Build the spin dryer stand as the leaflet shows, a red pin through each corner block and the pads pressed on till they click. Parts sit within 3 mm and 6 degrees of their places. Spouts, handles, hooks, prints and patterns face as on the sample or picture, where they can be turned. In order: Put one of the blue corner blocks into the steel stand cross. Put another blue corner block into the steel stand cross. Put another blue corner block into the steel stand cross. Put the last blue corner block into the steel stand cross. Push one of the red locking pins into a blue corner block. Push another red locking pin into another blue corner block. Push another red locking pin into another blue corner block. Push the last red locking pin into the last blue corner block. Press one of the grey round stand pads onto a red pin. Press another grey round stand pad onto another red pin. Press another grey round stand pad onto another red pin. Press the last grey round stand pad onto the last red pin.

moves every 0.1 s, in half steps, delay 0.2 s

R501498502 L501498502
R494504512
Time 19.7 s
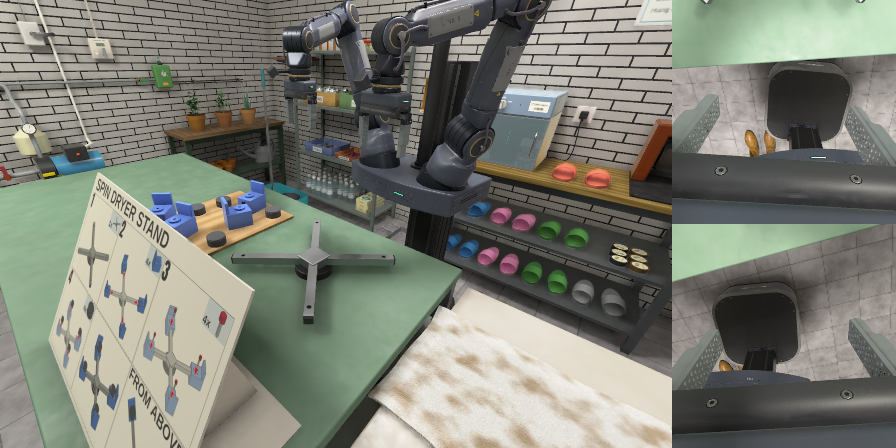C529 R472545499500600500435500576110e505467567 L527546431500600500435500576110e600467452

R479512528
R461520549
R448524564
R451524561
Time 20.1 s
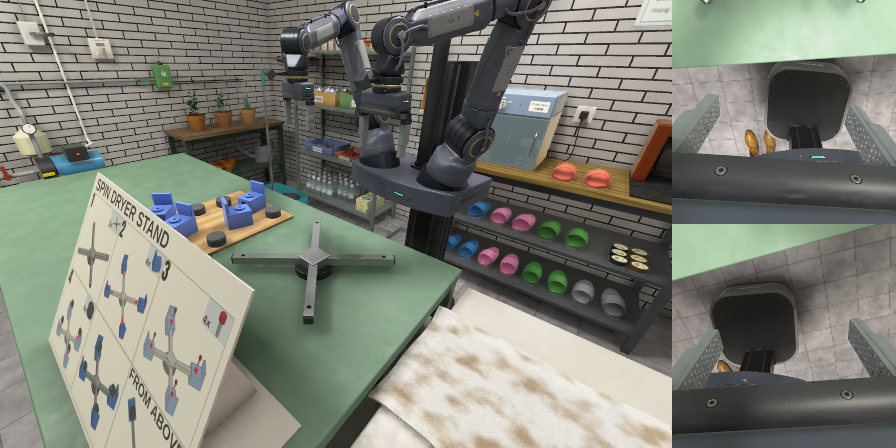C529 R468548504500600500435500576110e506467569 L527546431500600500435500576110e600467452

R462518550
R478510531 L503500500
R492504513
hold
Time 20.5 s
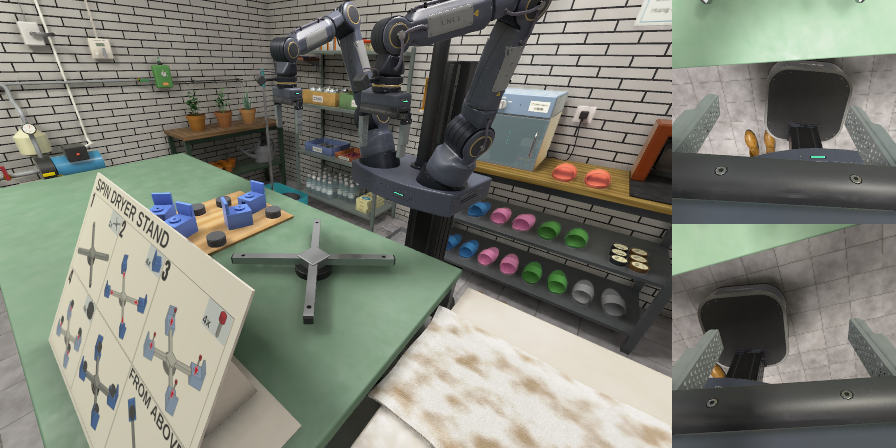C529 R459552514501600500435500576110e506468571 L527546431500600500435500576110e600467452

hold
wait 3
R503496500
hold
hold
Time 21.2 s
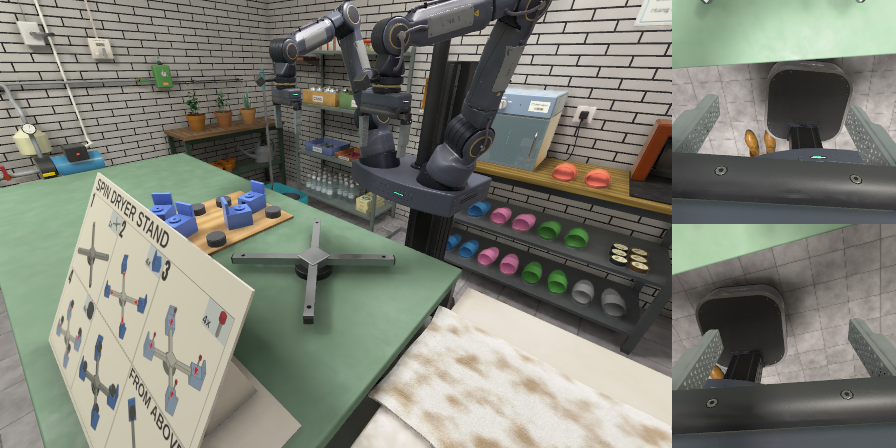C529 R459552514500600500435500576110e506468571 L527546431500600500435500576110e600467452

hold
B501500501
B504501509
B510502523
B517503540
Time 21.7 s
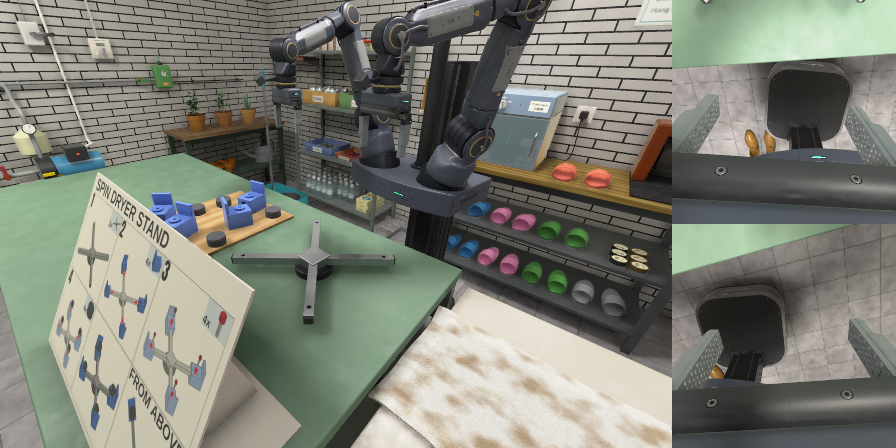C529 R459552514500600500435500576110e506468570 L527546431500600500435500576110e600467452

B524504554
B529505564
B532506571
B533507575
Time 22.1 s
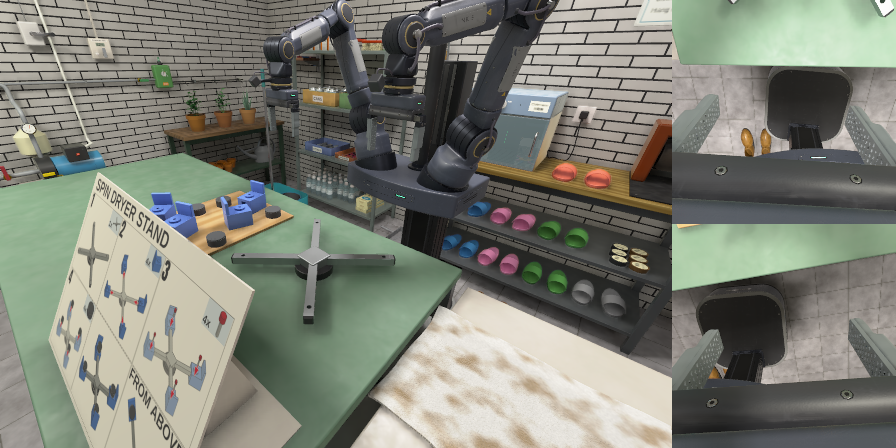C529 R457552493500600500426500568110e495468552 L535546419500600500426500568110e605467449

B533507574
B530506567
B527505561
B521504548
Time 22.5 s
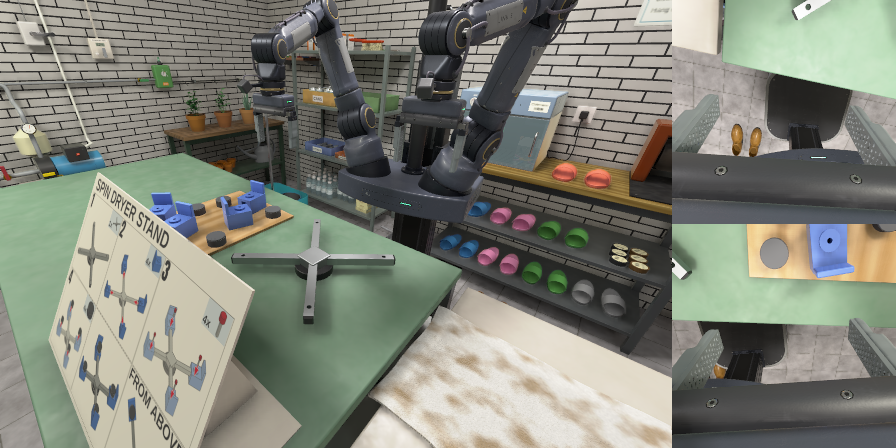C529 R459552457500600501414500551110e484468523 L550546401500600500414500551110e613467445

B515503534
B507501518
hold
hold
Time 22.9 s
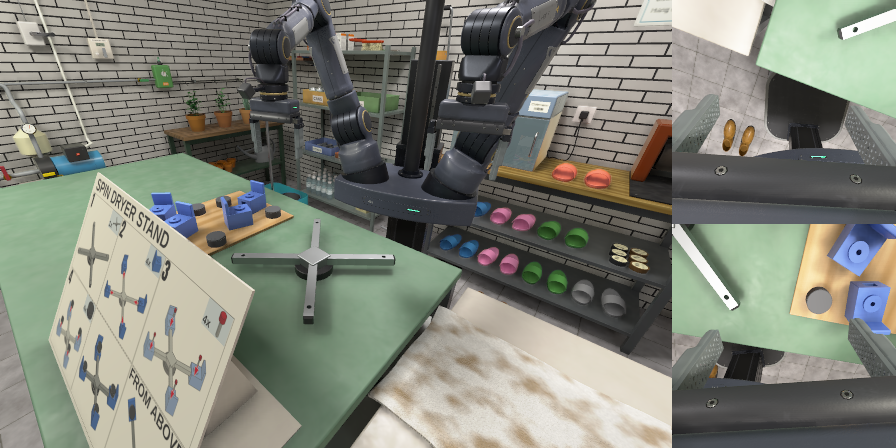C529 R464552436500600501408500540110e481468508 L562546392500600500408500539110e618467444

hold
hold
R502500500
hold
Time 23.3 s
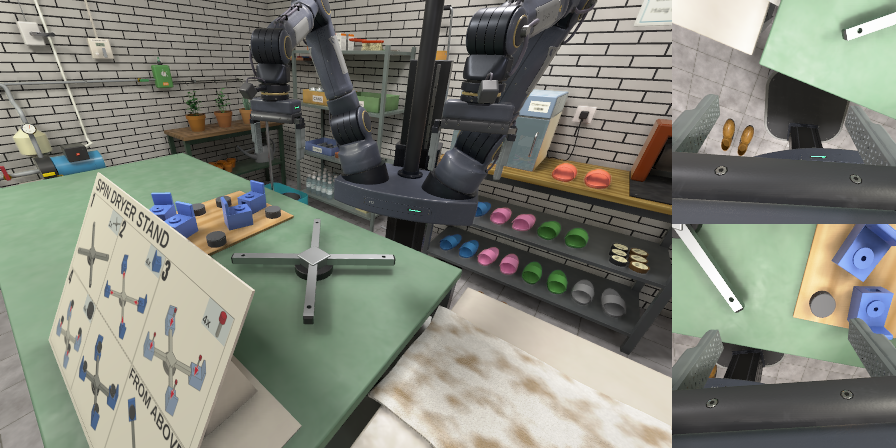C529 R464552436500600500408500539110e481468508 L562546392500600500408500539110e618467444

hold
hold
R484512503494508503460 L524500498
R464526504489520506460 L550498493
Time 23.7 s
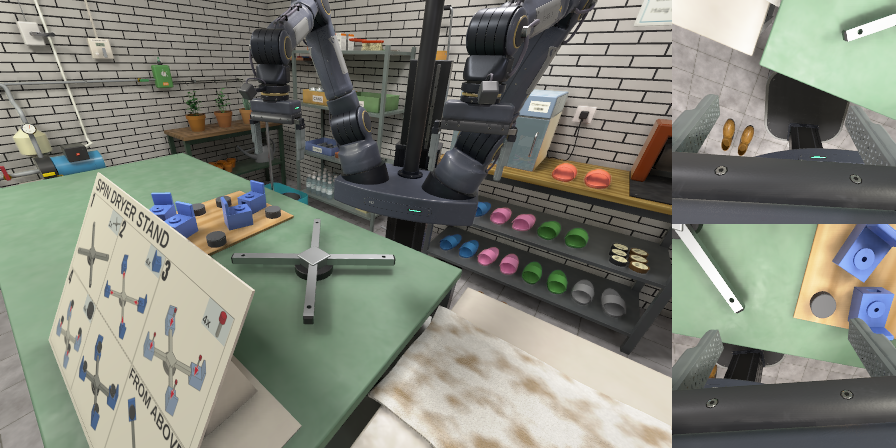C529 R464552436500600500408500539110e481468508 L562546392500600500408500539110e618467444

R441542508483532509460 L579498488
R424552509480540514500 L595498485
R411562512476546516500 L609500483
R407564512477546520471 L615498484
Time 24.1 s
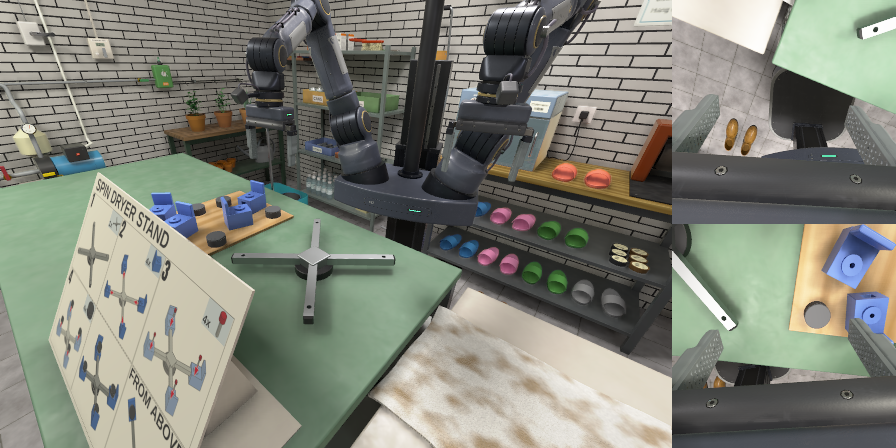C529 R455558437495600492416500554103e480468510 L574546390500600500408500539110e624466448

R413564513479544522500 L617498484
R427560511481540522500 L615498482
R453554508487532517500 L611500483
R478540504492522512500 L599500485
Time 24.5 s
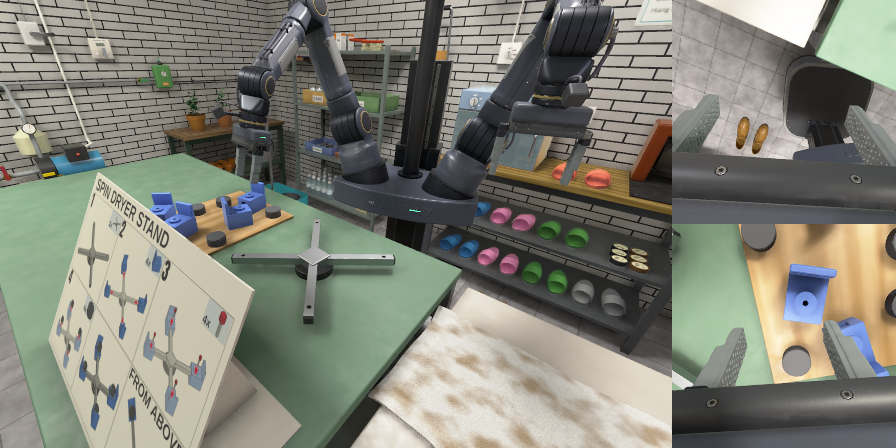C529 R437572439477596482437500578067e478469506 L597546386500600500408500539110e630467455

R492522501495512507500 L579498488
L552498493
L526498497
hold
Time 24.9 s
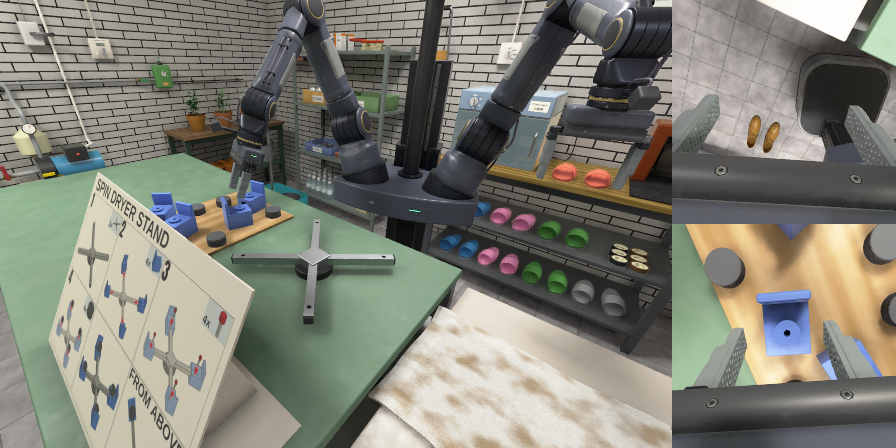C529 R432579440468593481449500586067e477470502 L615546383500600500408500539110e631467457

L500500502
hold
R500504502
R503522504 L500498502
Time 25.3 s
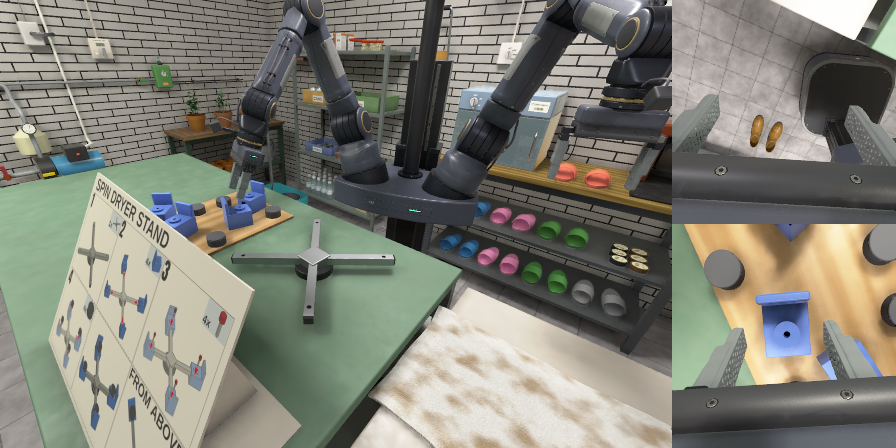C529 R432579440468593481449500586067e477470502 L617546383500600500408500539110e631467457

R503546506
R501566504
R500574502
R501564504
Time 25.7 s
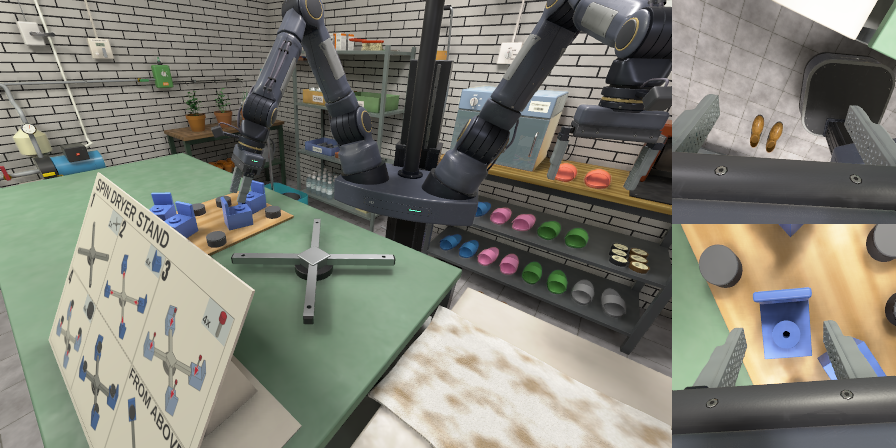C529 R433585440468593481449500586067e474472495 L617546383500600500408500539110e631467457

R503546504
R500522502
hold
hold
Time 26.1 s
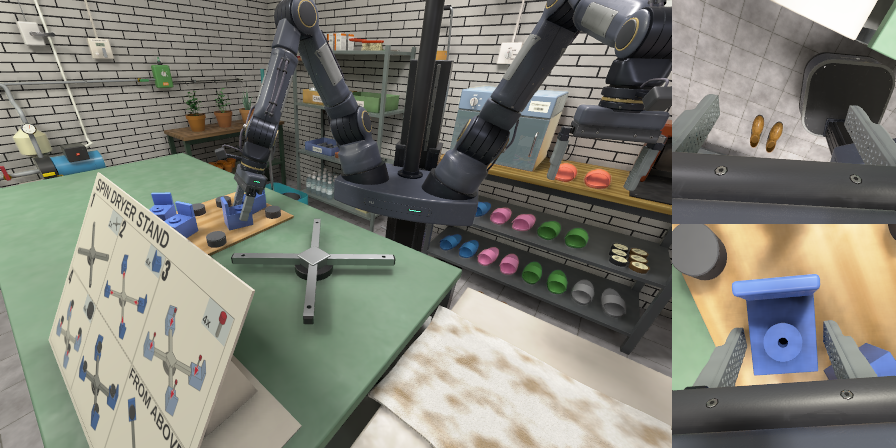C529 R433597440468593481449500586067e473475485 L617546383500600500408500539110e631467457

R500498502500500500460
R500500502500500500460
R500500502500500500460
hold
R500498502500500500460
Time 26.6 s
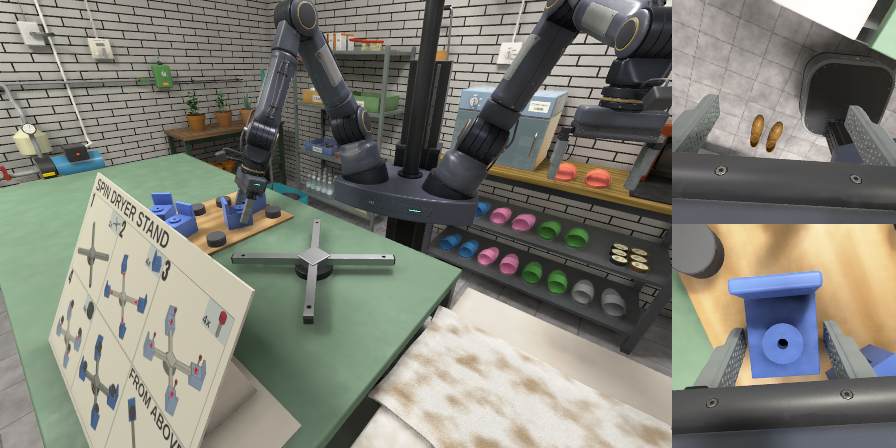C529 R432598440468593481449500586063e473475485 L617546383500600500408500539110e631467457

R500498502500500500490
R500498502500500500490
R500498502500500500490
hold
hold
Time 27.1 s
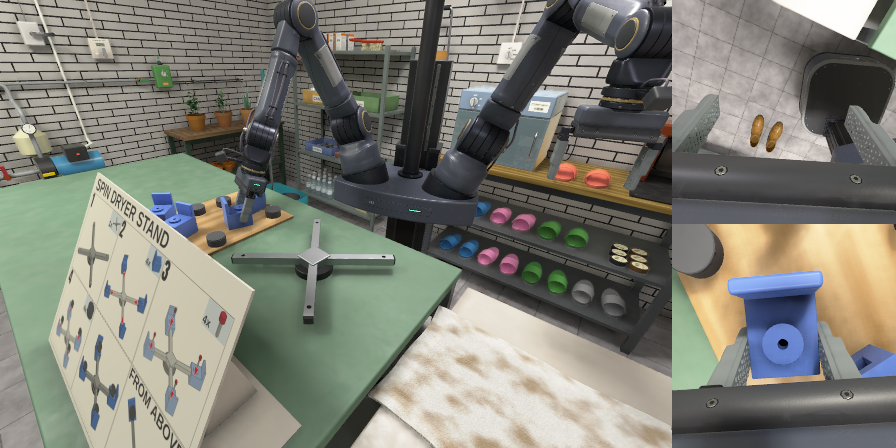C529 R432598440468593481449500586052e473475485 L617546383500600500408500539110e631467457

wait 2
R503476495500496500500
R509454484500490500500
R528452450498482500500
R548468416500476500500
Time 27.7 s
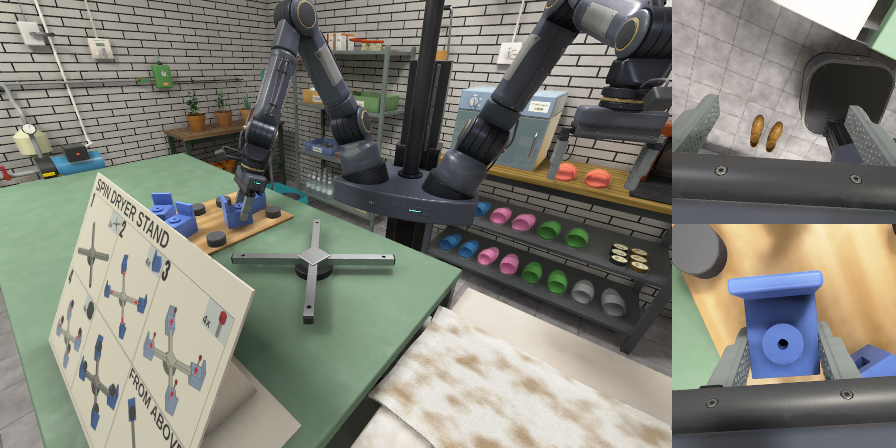C529 R433593439469593480446500584052e473474490 L617546383500600500408500539110e631467457

R560482390500472502500
R565484381500470500500
R565486381498470500500
R563486383498470500500
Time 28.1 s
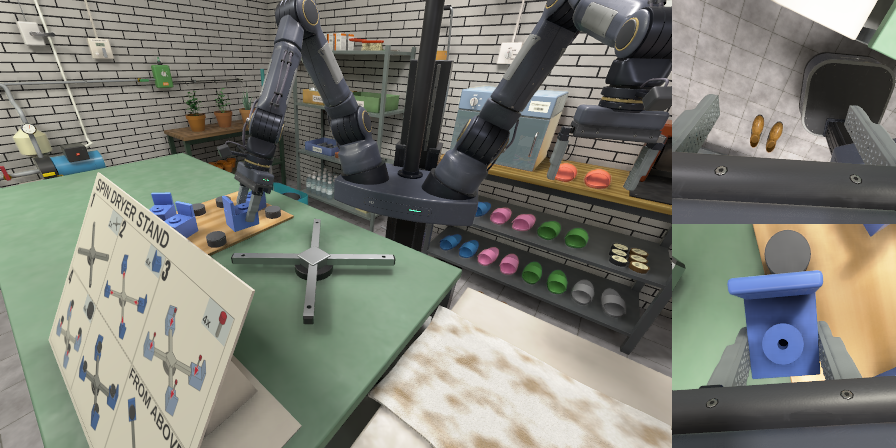C529 R444588418473593475431499572052e474475484 L617546383500600500408500539110e631467457

R565488383500468500500
R566486379500468500500
R565486381498470500500e495540438
R565486381498470500500
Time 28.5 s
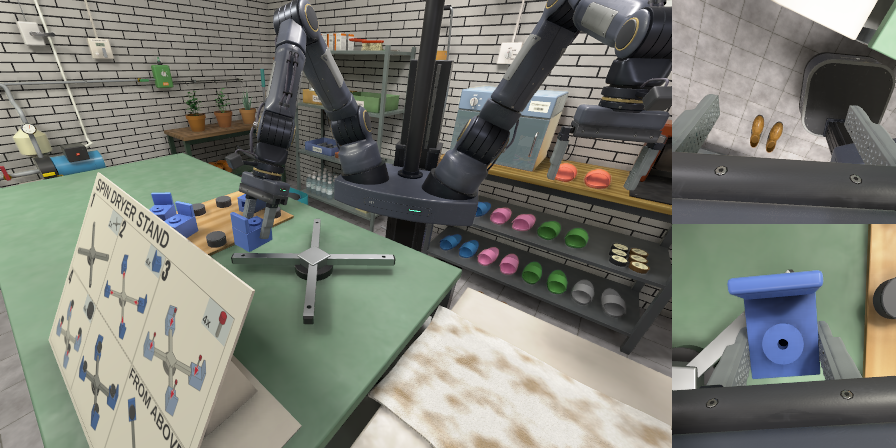C529 R457586394479593470417499556052e474481471 L617546383500600500408500539110e631467457

R561486386498470500500
R563486385498470500500
R563486385498470500500
R565488383500470500500
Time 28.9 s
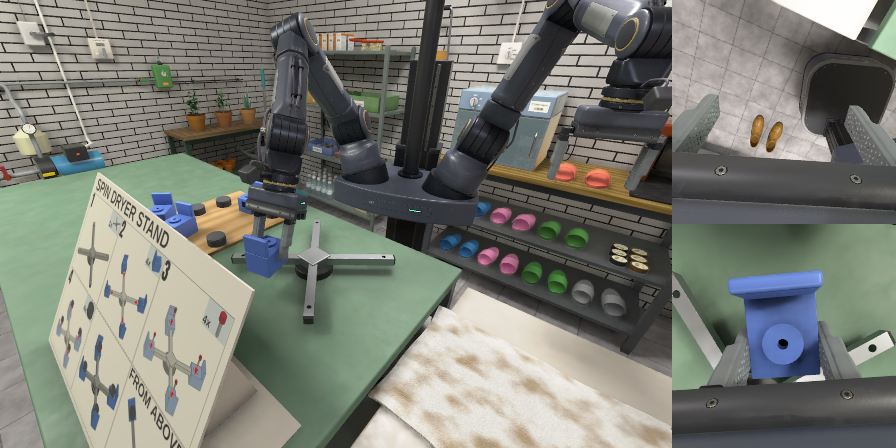C529 R470584369486593466407499536052e475491458 L617546383500600500408500539110e631467457

R565492381498468500500
R562504388498470498500
R551534408498472498500
R533562435498476500500
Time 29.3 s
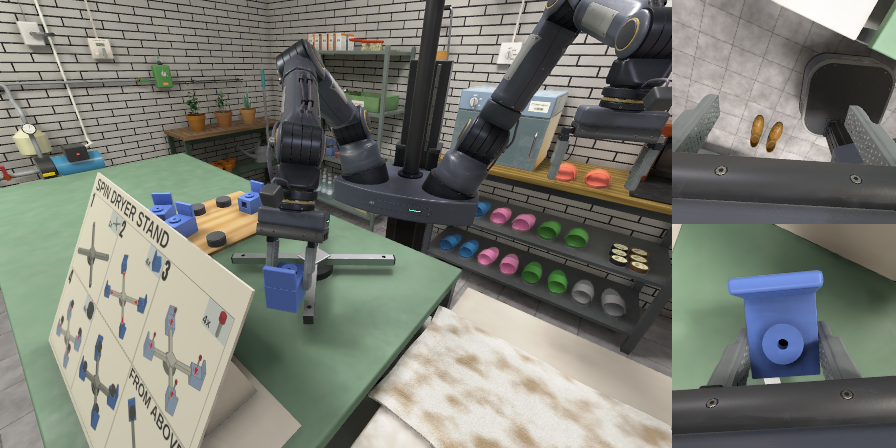C529 R484583344495593464401500515052e481507441 L618546383500600500408500539110e631467457

R517566467498480500500
R506550487498486500500
R498526498
hold
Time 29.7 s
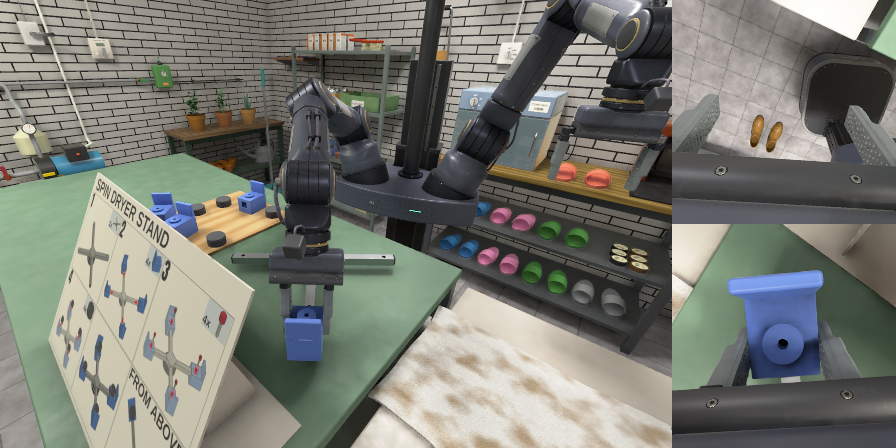C529 R489596335500593463400500500052e485522433 L618546383500600500408500539110e631467458

hold
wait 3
R497498505
hold
hold
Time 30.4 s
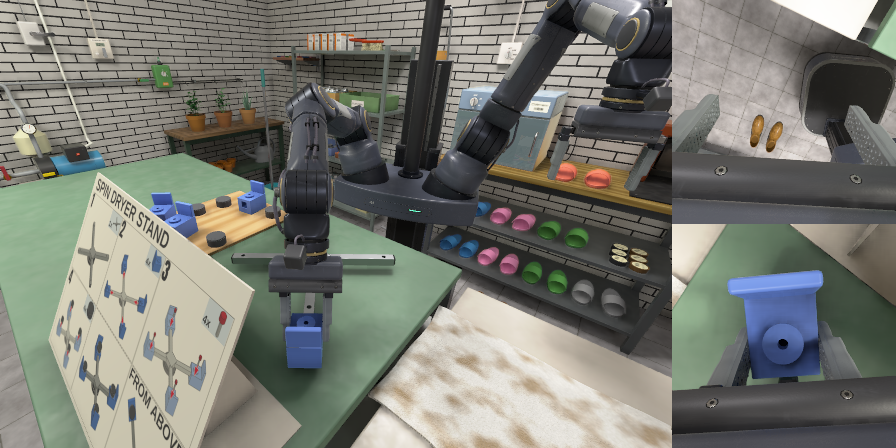C529 R489597335500593463400500499052e485523433 L618546383500600500408500539110e631467457

hold
R501508508498500500500
R502516512
R499514520
R499504527
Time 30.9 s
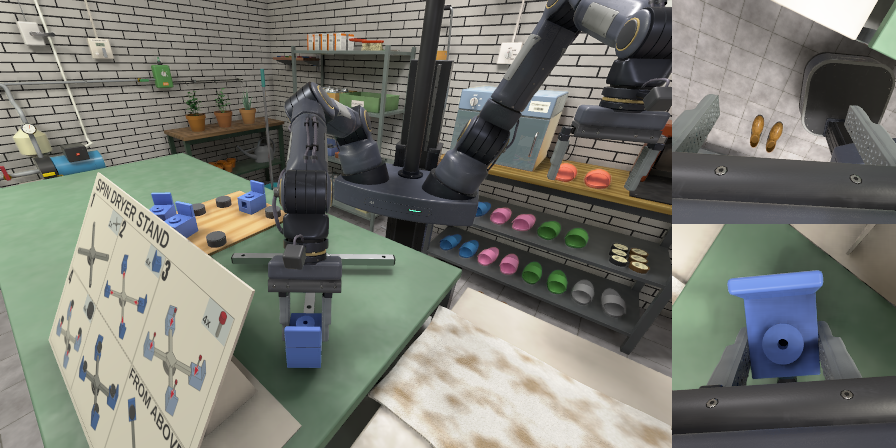C529 R489598336500593463400500499052e484522434 L618546383500600500408500539110e631467457

R498498537
R500496545
R499496551
R500498549
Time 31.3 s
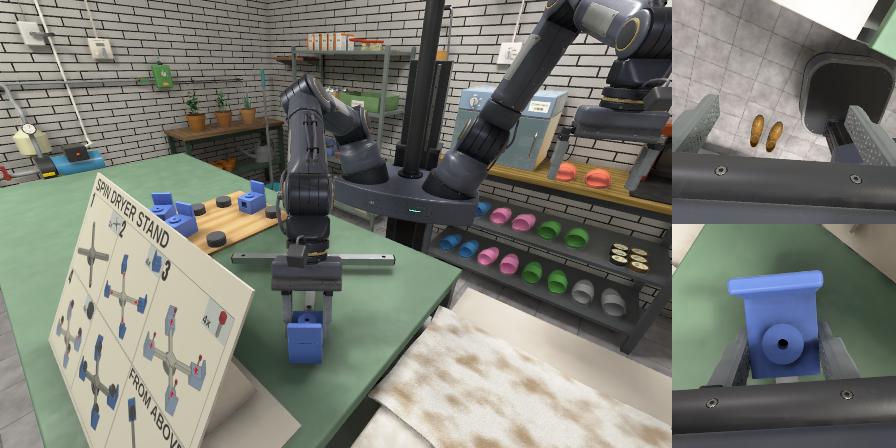C529 R489600341500593462400500499052e480516437 L618546383500600500408500539110e631467457

R499498541e481476522
R499496531
R499496518
hold
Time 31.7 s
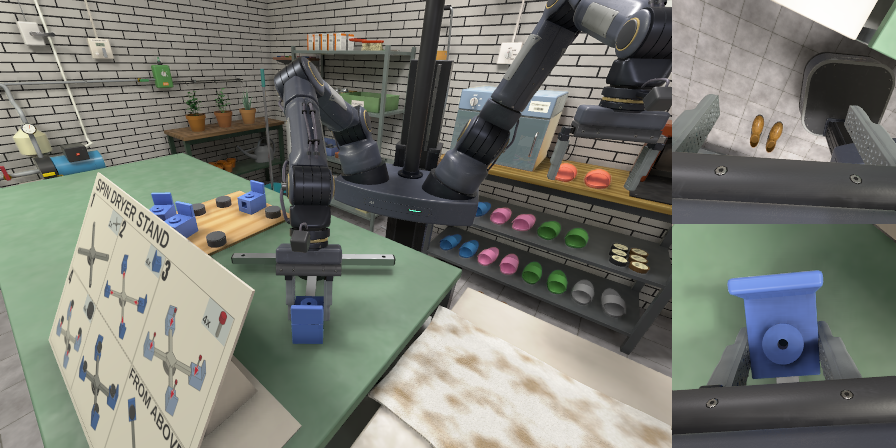C529 R489600350500593462400500499052e477510442 L618546383500600500408500539110e631467457

hold
hold
R501500506502500500510
hold
hold
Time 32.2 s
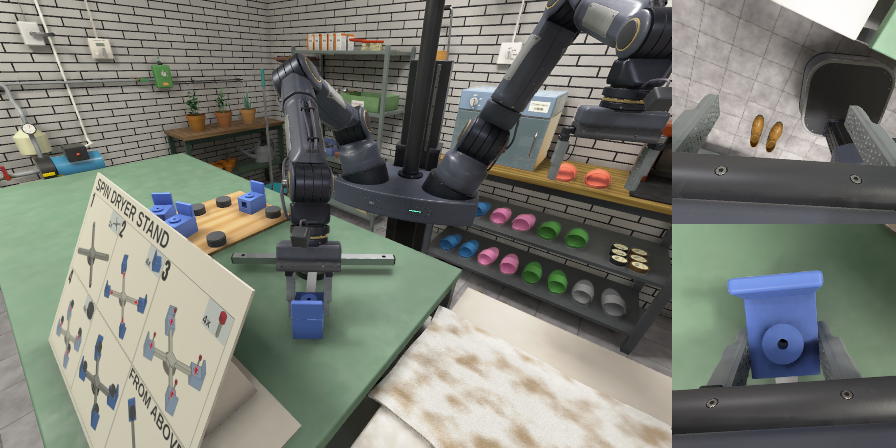C529 R489599351500592462400500499052e477509442 L618546383500600500408500539110e631467458

R499498506500500500500
hold
hold
hold
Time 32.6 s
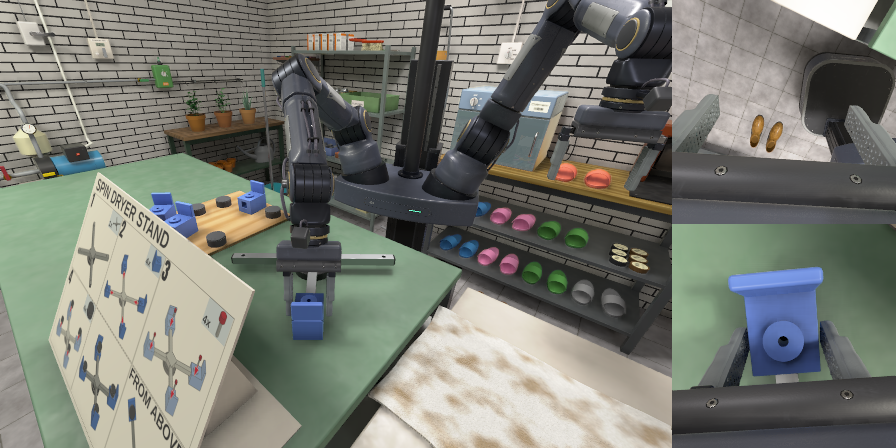C529 R489599351500593462400500499062e477509443 L618546383500600500408500539110e631467458

hold
hold
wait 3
R502498500
hold
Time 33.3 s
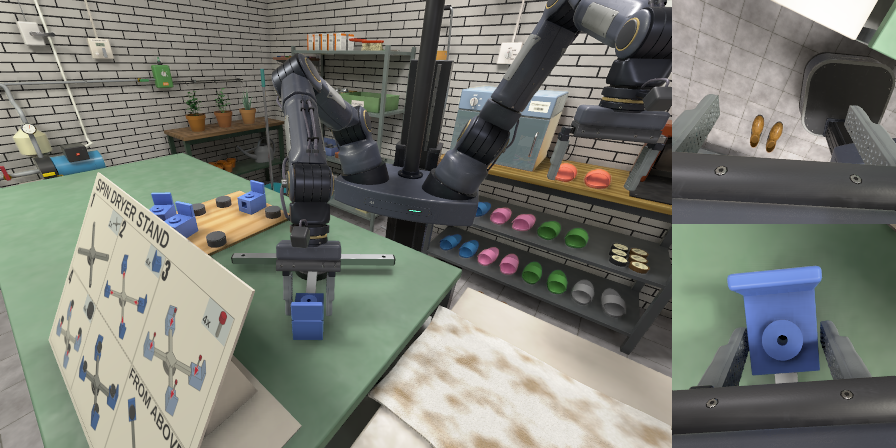C529 R489600351500593462400500499062e477509442 L618546383500600500408500539110e631467457

hold
hold
R499476504500504500500
R497450505500510500500
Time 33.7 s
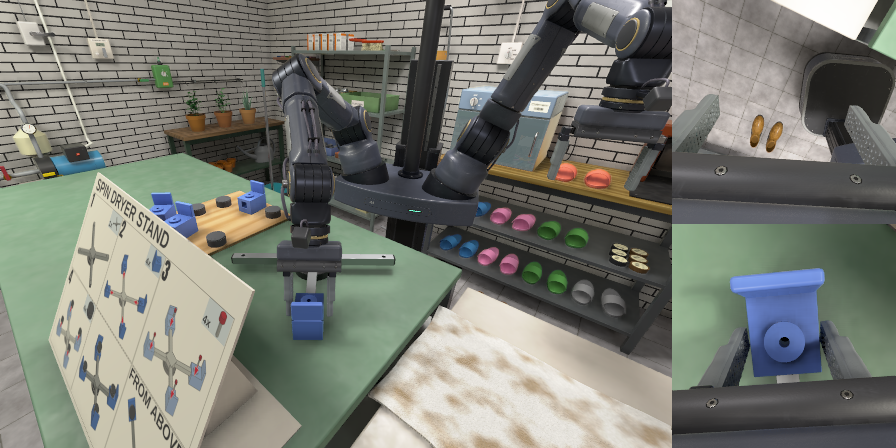C529 R489600351500593462400500499062e477509442 L618546383500600500408500539110e631467457

R490420510502518500500
R479404518504526499463
R459394534504530499500
R442406551504532499500
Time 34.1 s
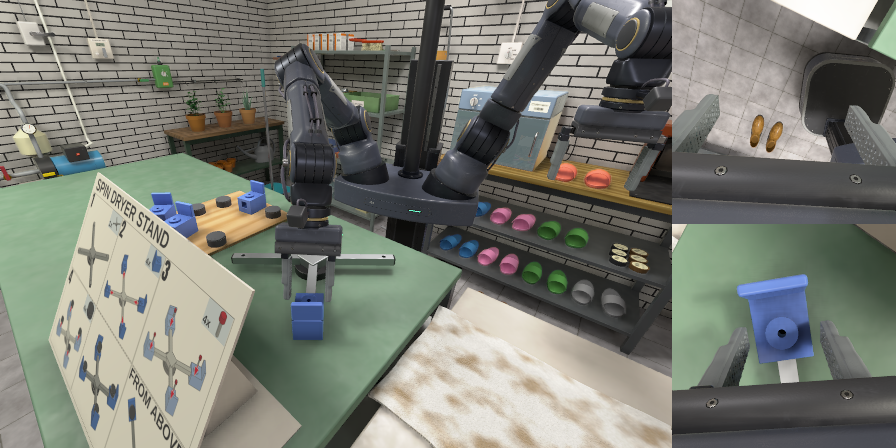C529 R487585353496593464401500511062e479501446 L618546383500600500408500539110e631467457

R422430566504534499500
R408458577506534499500
R403486582506534497500
R399498585504534497500e465476555
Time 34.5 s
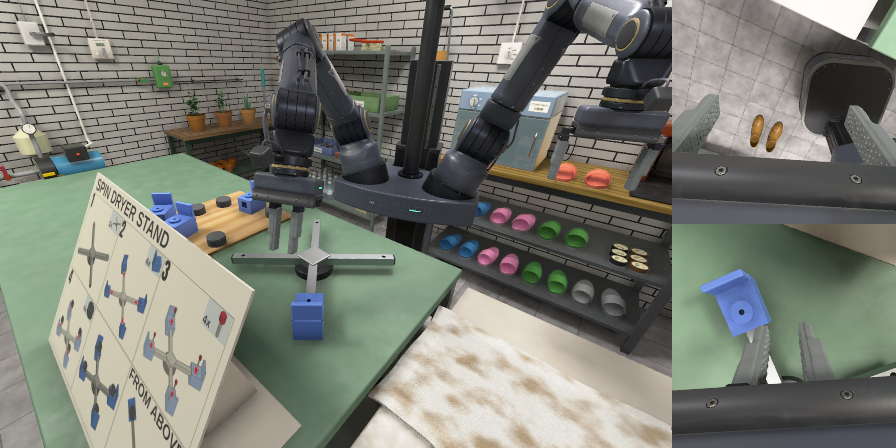C529 R472571365488594468406500534025e477490458 L618546383500600500408500539110e631467457

R399506587504534497500
R401508584504534499500
R405510584504534497500
R403510584504534497500
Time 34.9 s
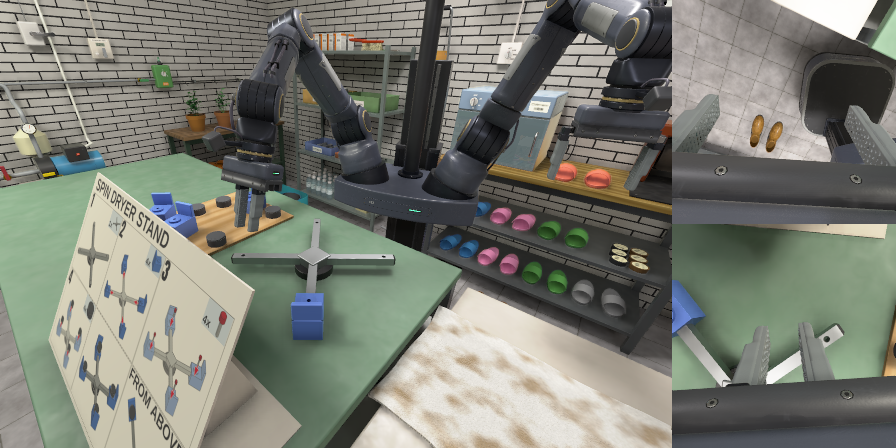C529 R452571382483595474417500556025e470485469 L617546383500600500408500539110e631467457

R403508584504532497500
R401508586504532497500
R403508586504534497500
R405510584504534497500
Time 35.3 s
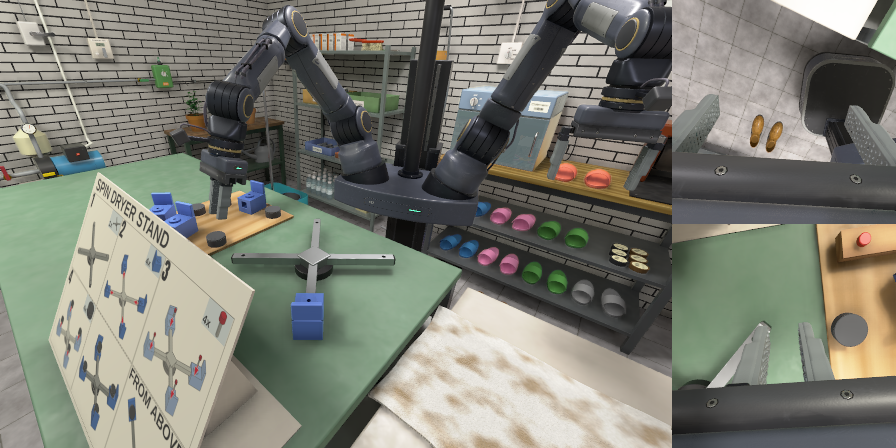C529 R431573399480596481433501574025e466483478 L617546383500600500408500539110e631467457

R401508584503534495500
R403508584503534495500
R403510586501534496500e470516526
R403510586502534498500e468520524
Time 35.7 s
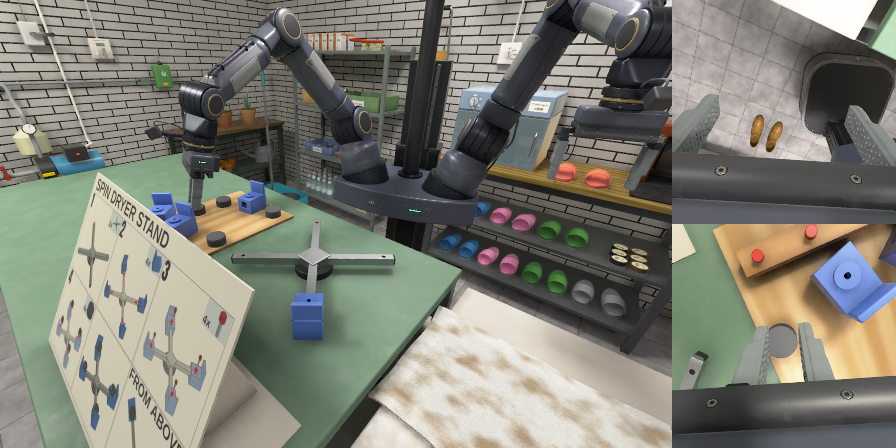C529 R411576416479597488453501588025e461484483 L617546383500600500408500539110e631467457

R403508586502534498500
R407508581501532496500
R414508576501530496500
R425506568502528498500
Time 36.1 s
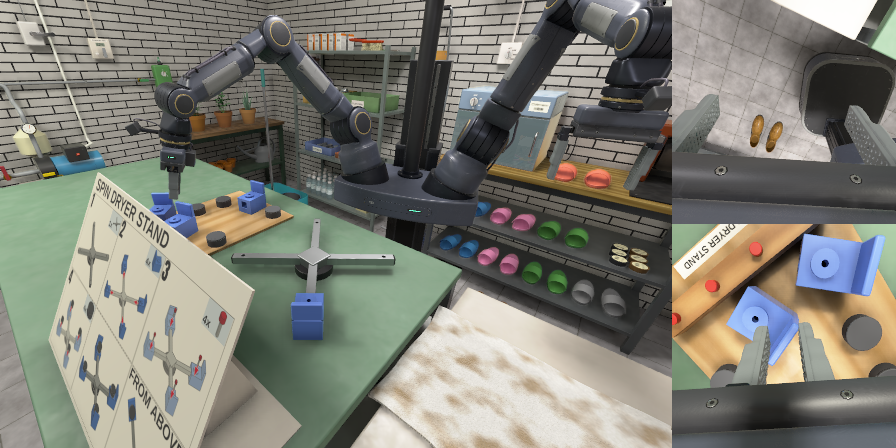C529 R391578434480598494475501597025e455489487 L617546383500600500408500539110e631467457

R442504553502522498500
R460502537500514500500
R481500520500506500500
R495498507
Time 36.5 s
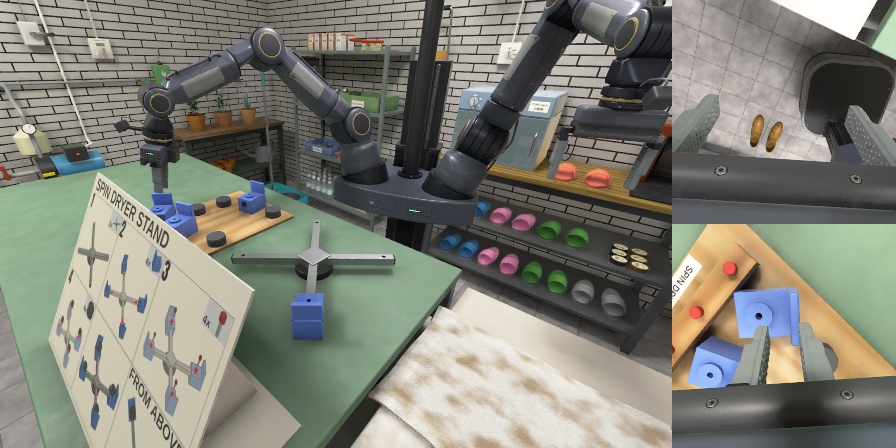C529 R379579445481598498491500600025e450494488 L617546383500600500408500539110e631467457

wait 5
R502498500
hold
hold
R502498502
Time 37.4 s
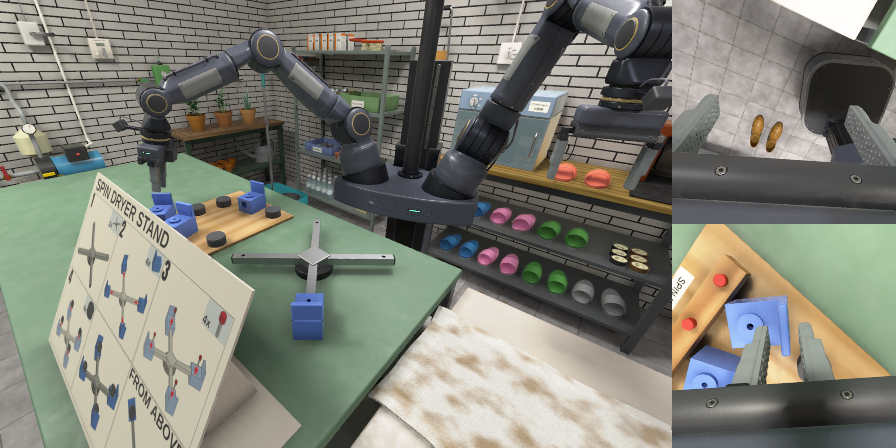C529 R378579445481598498491500600025e449494488 L617546383500600500408500539110e631467457

R502502502
R502520502500502500500
R501542504
R501550504
R500540502
R502522502
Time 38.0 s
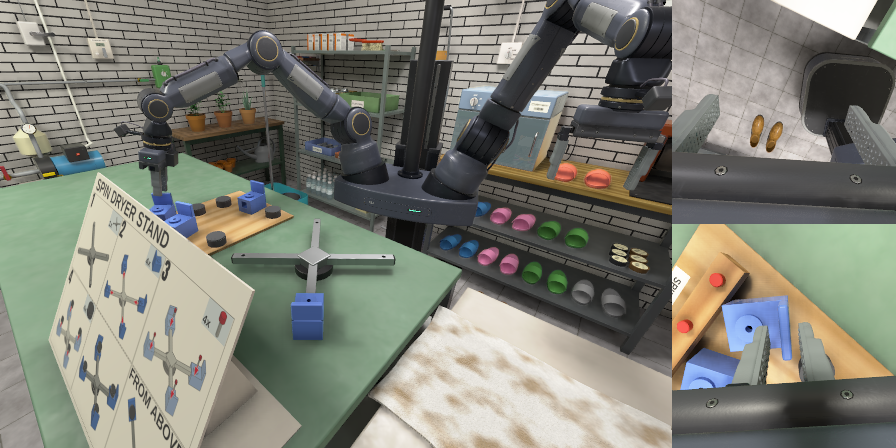C529 R378585445481598499492500600025e448496487 L617546383500600500408500539110e631467457

hold
hold
R502498502500500500475
hold
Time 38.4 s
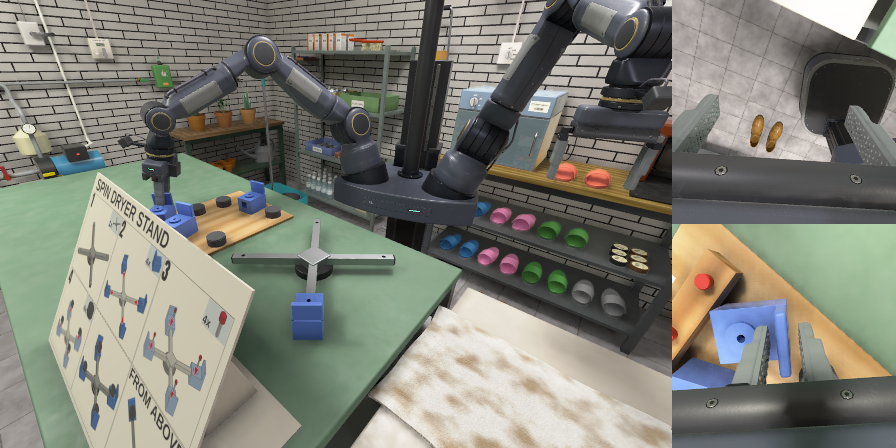C529 R378589446481598499492500600025e447498487 L617546383500600500408500539110e631467457

hold
hold
hold
hold
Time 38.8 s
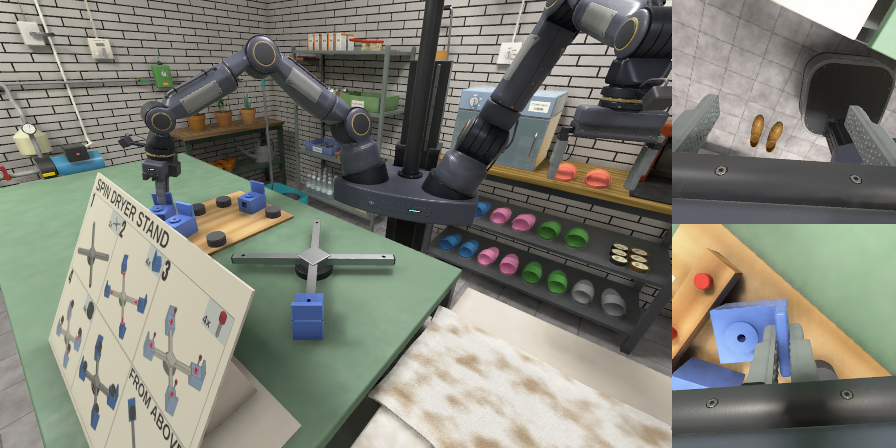C529 R378589446481598499492500600009e447498487 L617546383500600500408500539110e631467457

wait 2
R502472500498494500500
R504444497498484500500
R508410490500468500500
R521396478500456500500
R538392453500448502500
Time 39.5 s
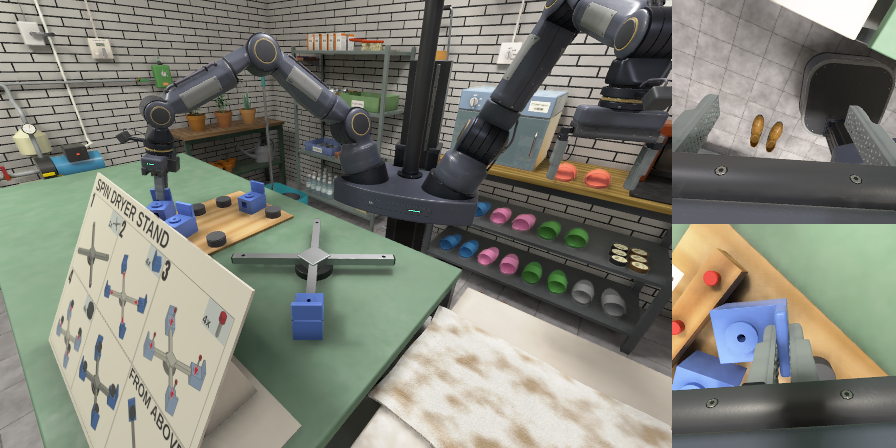C529 R378583445481598497485500599009e449494489 L617546383500600500408500539110e631467457

R557410433500446502500
R572442414500444500500
R582468402500444500500
R588496397500444500500
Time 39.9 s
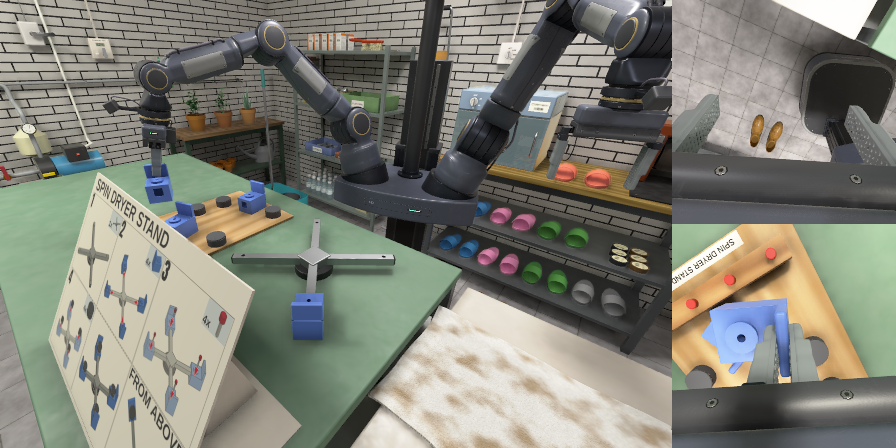C529 R387563434483598491450500586009e455487490 L617546383500600500408500539110e631467457

R587508395500444500500e500512467
R586516398500444500500
R584524402500446500500
R581542407498444500500
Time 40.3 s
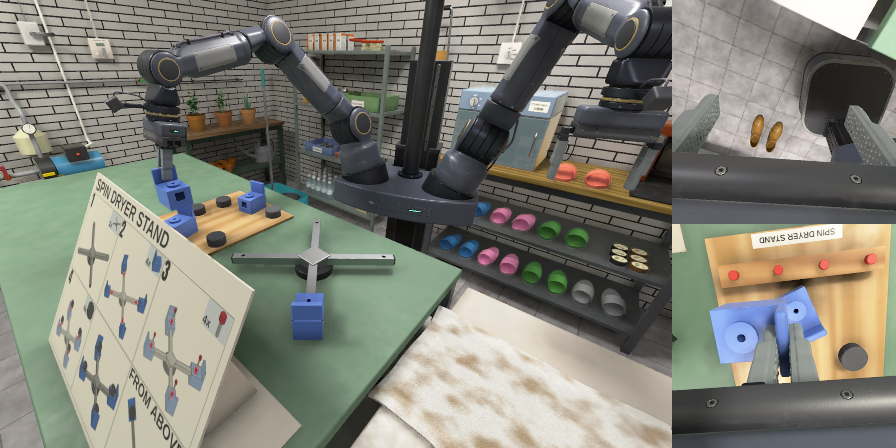C529 R404562413488598485420499560009e456489483 L617546383500600500408500539110e631467457

R571564419498446498500
R551584442500448498500
R534594462500452500500
R518578485498464500500
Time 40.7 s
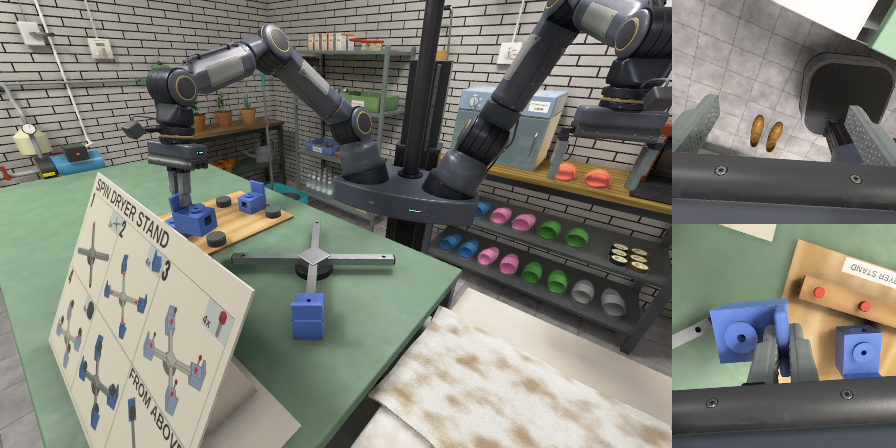C529 R420573394495598482403500524009e454497473 L617546383500600500408500539110e631467457

R508552497498476500500
R502524502
R500510502500496500500
hold
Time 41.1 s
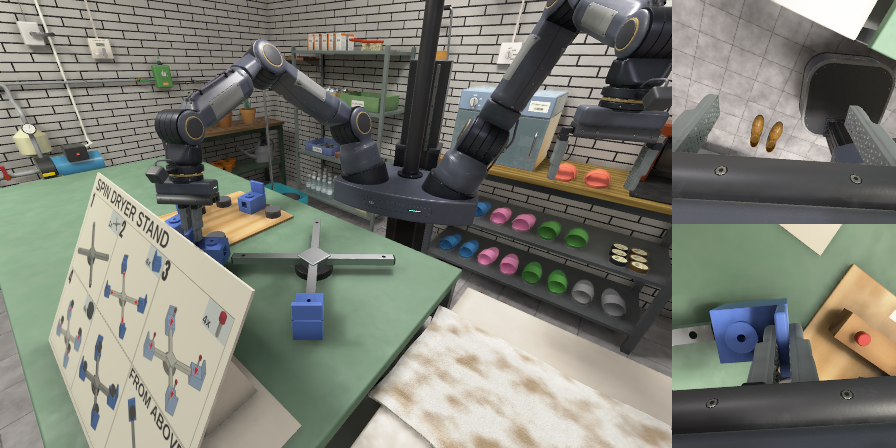C529 R423588391500598481400500500009e451503470 L617546383500600500408500539110e631467457

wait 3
R500496502
hold
R500496502
hold
hold
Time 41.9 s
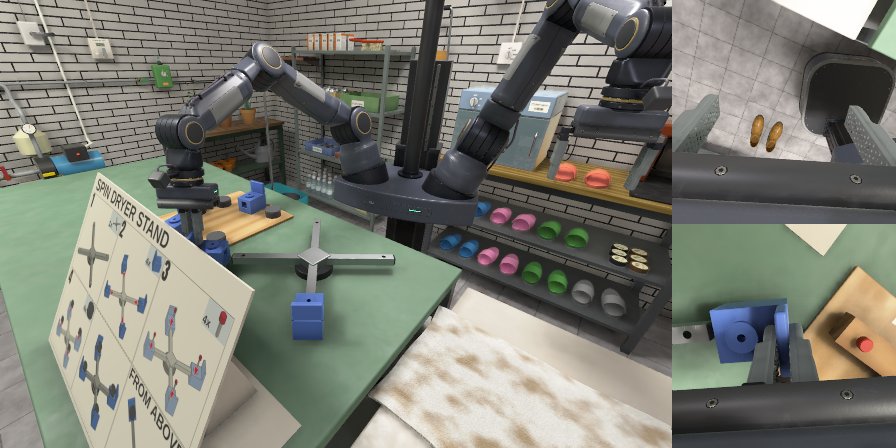C529 R423588391500598481400500500009e451503470 L617546383500600500408500539110e631467457

R507510503
R511520502
R519518503
R527506501
R537498502
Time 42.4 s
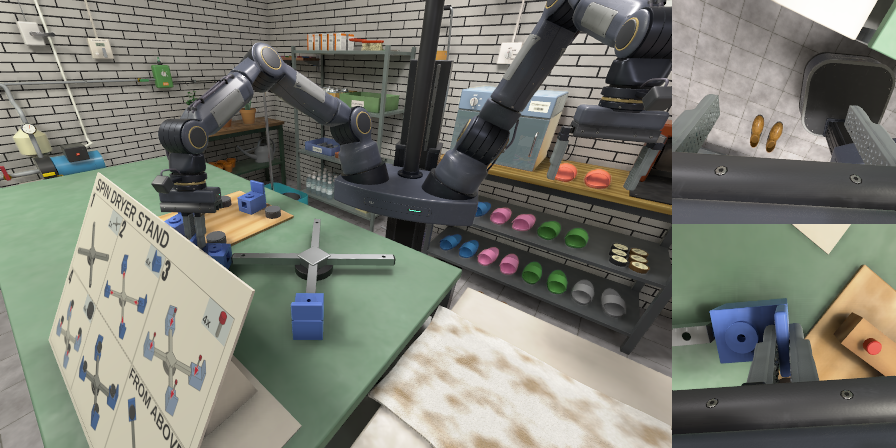C529 R425591391500598481400500500009e451503470 L617546383500600500408500539110e631467457

R543496503
R549496502
R549496502
R543498503
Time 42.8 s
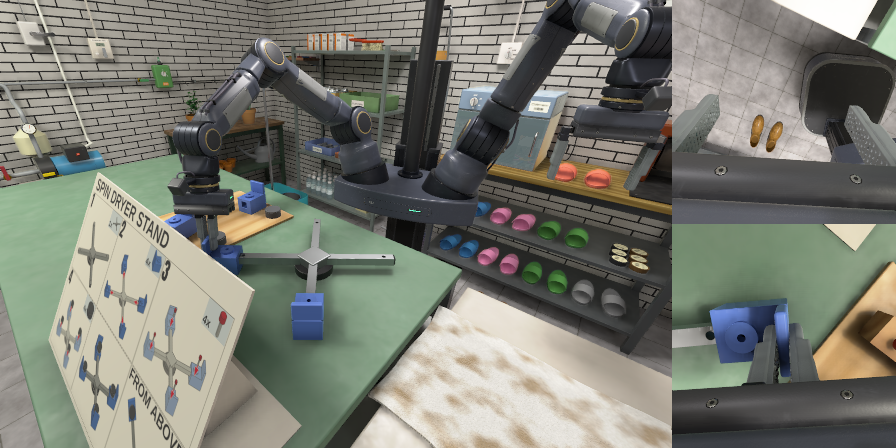C529 R433592391499598481400499500009e454500470 L617546383500600500408500539110e631467457

R531498503500498498500
R514496502
R506496501
hold
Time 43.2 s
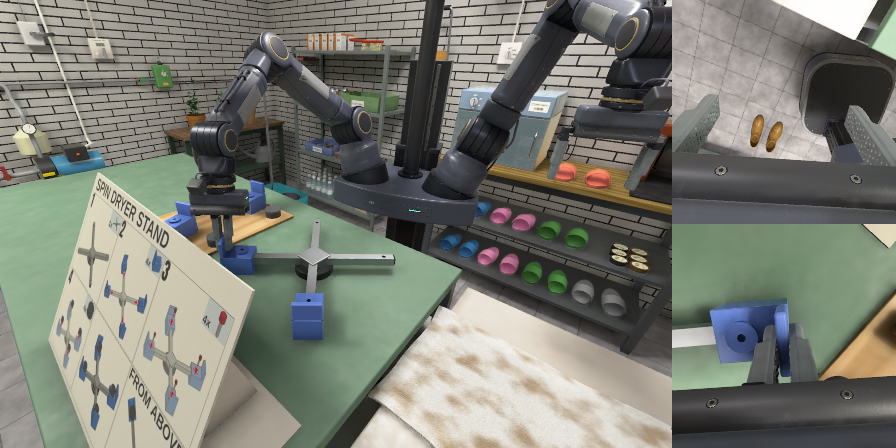C529 R439592391500598481400500499009e456497470 L617546383500600500408500539110e631467457

hold
R502498502500500500511
hold
hold
hold
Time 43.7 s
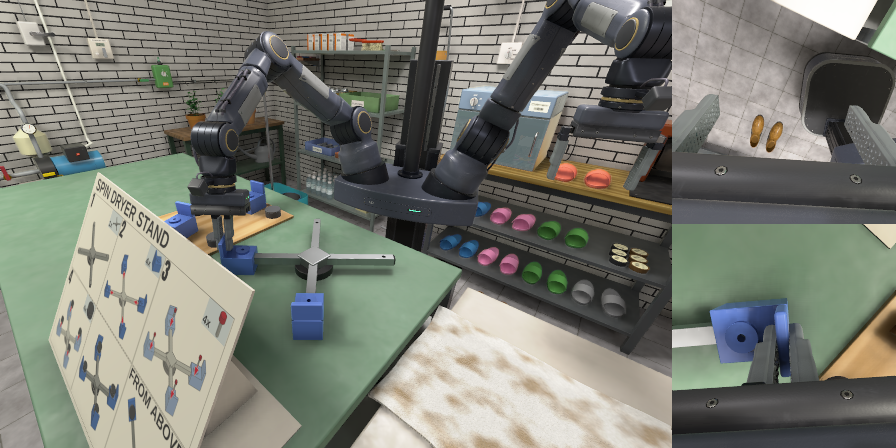C529 R439592391499598481400499499009e456497470 L617546383500600500408500539110e631467457

hold
hold
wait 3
R500476502500494500500
R499452506500484500505
